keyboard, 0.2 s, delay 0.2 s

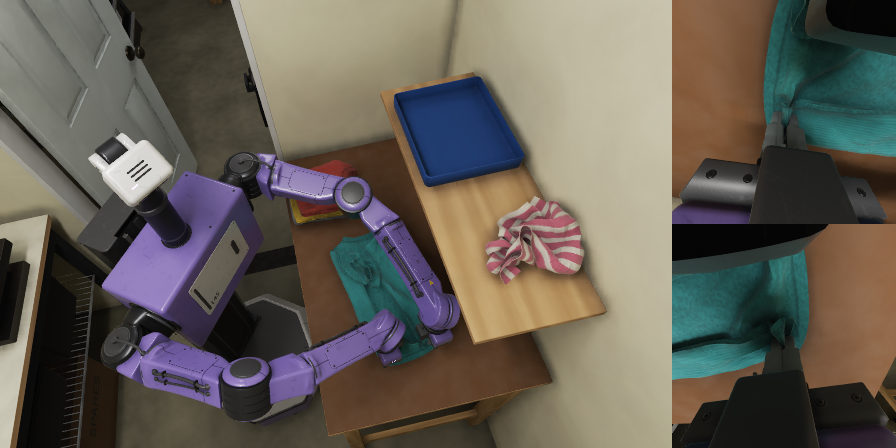R 29 1206 326, 1 100 1, 36 0 -93, 4. L 156 1206 368, 1 100 0, -36 1 93, 8. Base. Camera 1223, -7 85 52, 100 8 0

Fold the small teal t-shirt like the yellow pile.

R> a1 r6 w1 x4 L> a1 r7 w2 x1
